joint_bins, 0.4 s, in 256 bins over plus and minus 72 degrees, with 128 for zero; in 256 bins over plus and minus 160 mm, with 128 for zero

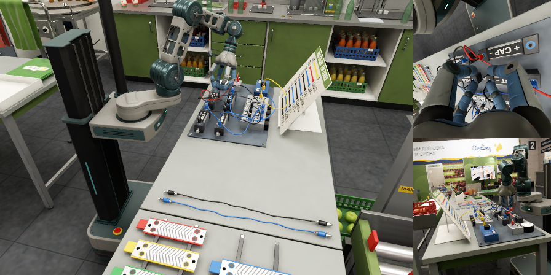R joints -28 -26 22 101 61 83 -27, 420 211 978, -19 -46 -87, 89 29 -35, 35, tips 0 -27 158, 27 0 158, 0 27 158, -27 0 158. Torso joints 567. Base. Camera 572 -1043 1584, -14 80 -59, 99 17 -1

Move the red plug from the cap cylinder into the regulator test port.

128 123 116 152 85 117 168 56 128 128 128 128 128 128 128 128 128 128 128 128 128 128 128 128
